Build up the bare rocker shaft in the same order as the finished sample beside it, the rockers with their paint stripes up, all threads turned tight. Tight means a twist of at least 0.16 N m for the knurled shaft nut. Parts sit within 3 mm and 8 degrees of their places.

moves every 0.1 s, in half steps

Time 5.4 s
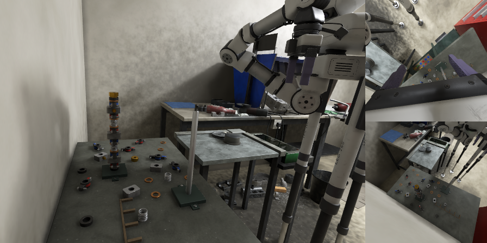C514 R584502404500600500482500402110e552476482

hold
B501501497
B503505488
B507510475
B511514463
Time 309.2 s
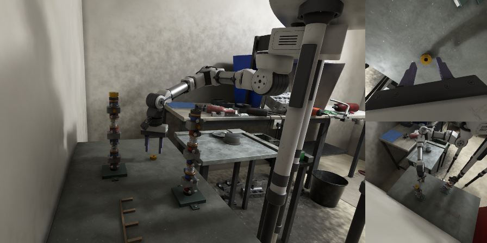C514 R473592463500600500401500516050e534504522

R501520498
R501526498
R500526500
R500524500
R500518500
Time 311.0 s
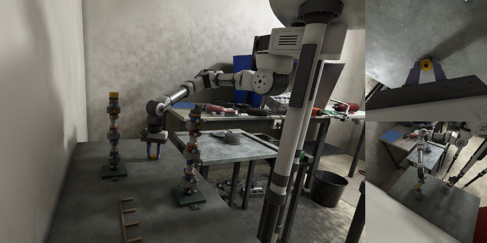C514 R473599463500600501401500516031e533508521

R500474500
R501446498500498500500
R505422492500492500500
R511412479500486500500
R517408466500480500500
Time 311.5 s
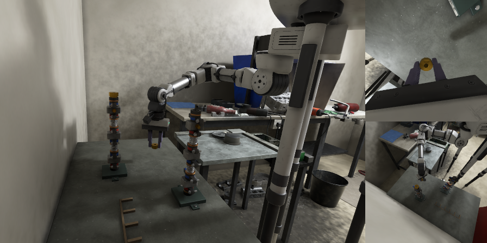C514 R474582460499600501400499509031e534499522

R523410456501476498500
R527410449501472498500
R529412447500468500500
R530414445498466499500
R531416444498466499500
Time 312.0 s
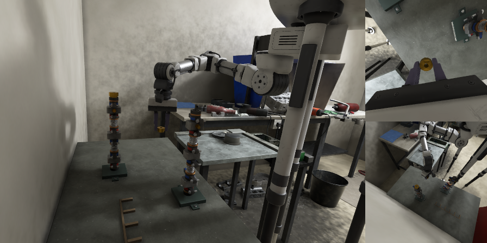C514 R481558446499600501402499481031e532486519

R532416442501466498500e482468479
R531418439501464498500e478470475
R531420439500464500500
R534422439500464500500
R535422437498464499500
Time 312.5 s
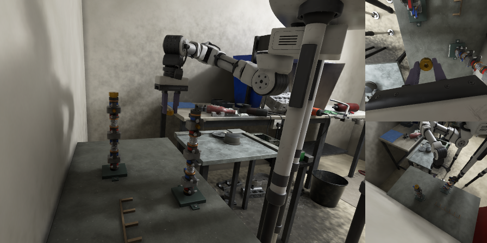C514 R490536429499600501414500449031e527477512

R534424434498466499500
R535428432500468500500
R536436431501470498500
R534448434501476498500
R531460439500480500500e463496451
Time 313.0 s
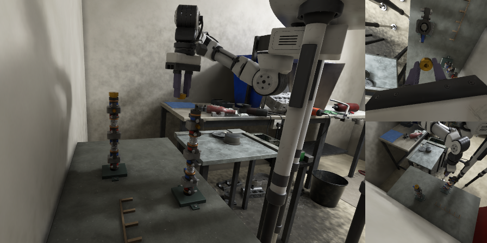C514 R499519411499600501430500428031e519468499

R527474446498484499500e459516456
R523488456498488499500e466514460
R517498466
R512502477500496500500
R507504488
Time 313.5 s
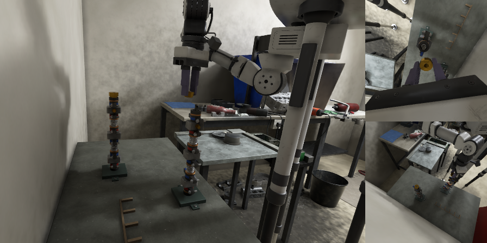C514 R504516401500600500437500423031e511470490

hold
hold
hold
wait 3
R510500492
R520500484
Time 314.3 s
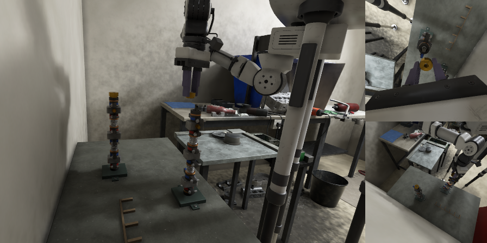C514 R505517400500600500437500423031e511470489

R524500480
R523504482
R517508487
R510512492500498500500
R504512498500486500500
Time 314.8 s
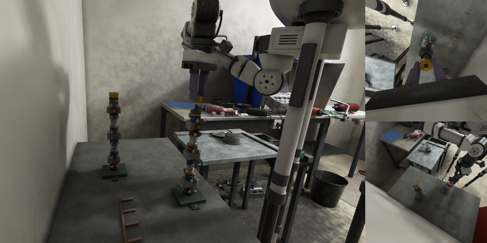C514 R510519396500600500438500421031e509468485

R501512498500474500500
R500510500500470500500
R500508500500468500500
R500506500500468500500
R500506500500470500500
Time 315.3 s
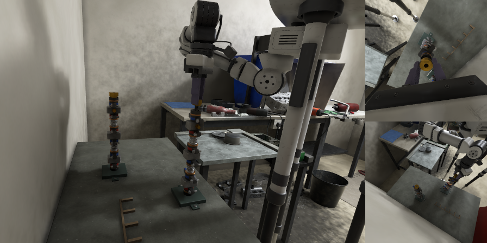C514 R510521396500600500463500407031e507473485

R500504500500482500500
hold
hold
R500506500500500500500
R500510500
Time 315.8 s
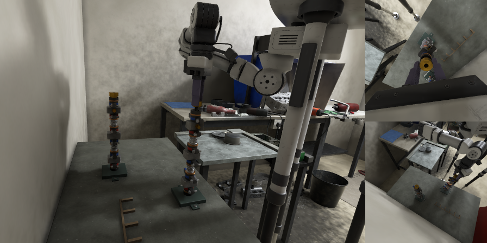C514 R510523396500600500468500405031e507475485

R500510500
R500508500500506500500
R500506500500544500500
R500506500500586500500
R500506500500606500500e510482504
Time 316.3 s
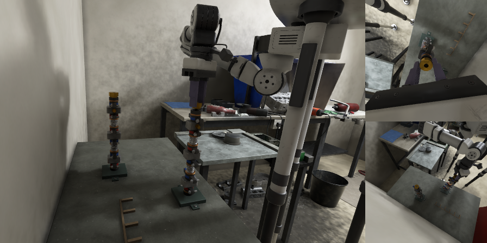C514 R510523396500600500433500426031e508471485

R500506500500610500500e505492503
R500506500500612500500e499504502
R500506500500612500500e499504502
R500506500500612500500e497508501
R500506500500610500500e502498501
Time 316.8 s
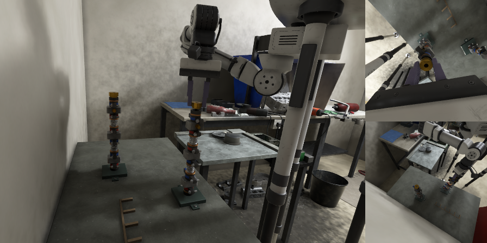C514 R509523396500600500402500519031e508471485

R500504500500610500500e501500503
R502504501500612500500e503494502
R502504501500612500500e500500500
R502504501500610500500e497508501
R502504501500610500500e500502500
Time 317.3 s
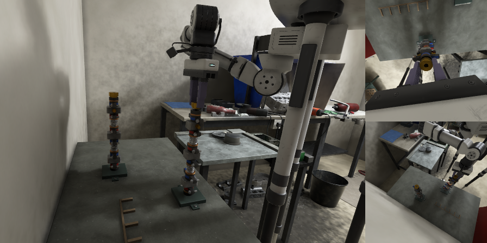C514 R509524396500600500464500593031e509471486

R502504501500612500500e500500500
R502504501500612500500e500498500
R502504501500610500500e496510500
R503504499500610500500e503494499
R503504499500612500500e504492500
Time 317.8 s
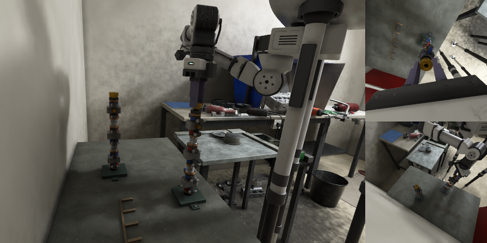C514 R509524396499600500561500579031e509470486

R501504498500612500500e503492499
R501504498500604500500
R501504498500566500500
hold
hold
